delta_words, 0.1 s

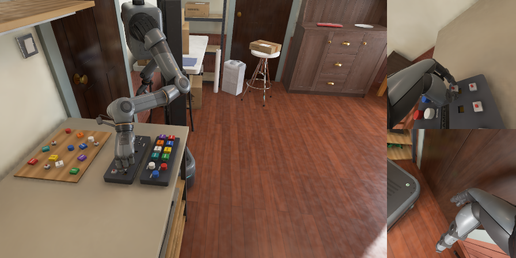R -395 900 1676, 23 97 8, -90 25 -35, 96, tips 17 -13 122, 29 106 123, 6 107 125, -18 107 121. L -251 611 610, -1 100 -1, -20 1 98, 3, tips 16 -32 123, 25 -59 124, 6 -44 64, -13 -42 57. Base. Camera 1468, 0 58 82, 100 -1 0

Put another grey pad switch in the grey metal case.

R right 0 L left 1 down 2 tipaway 0 close 3t502490497i499510496m500500500r500500500 B500500500
